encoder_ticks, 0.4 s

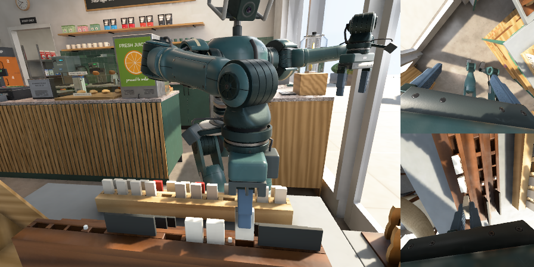R joints 93 38 -106 50 -79 81 -46, 602 -370 180, 0 0 -100, -83 55 0, 11. L joints 97 60 -79 121 -78 103 -118, 373 238 307, 0 0 -100, 0 -100 0, 110. Torso joints 404. Base. Camera 839 -545 414, -87 38 -30, 42 91 -5
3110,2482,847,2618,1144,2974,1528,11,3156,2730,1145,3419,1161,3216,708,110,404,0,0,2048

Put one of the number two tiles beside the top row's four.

3078,2477,847,2607,1141,2944,1525,0,3156,2730,1144,3419,1161,3216,709,110,404,0,0,2048
